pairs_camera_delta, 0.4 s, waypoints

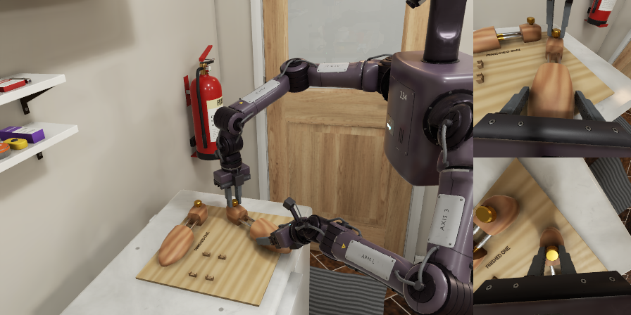R -9 145 1308, 6 91 41, 83 -28 48, 23. L 105 231 1201, -52 21 83, 77 -31 56, 84. Base. Camera 752, -7 -91 -42

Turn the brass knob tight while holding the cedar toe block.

R: position x=+0 y=+1 z=+0 rotation rx=+3.3 ry=+43.0 rz=+20.1 grip=-23 | L: position x=+0 y=+0 z=+1 rotation rx=+0.0 ry=+0.1 rz=+0.1 grip=-10 | base forward=+0 left=+0 turn_left=+0.0
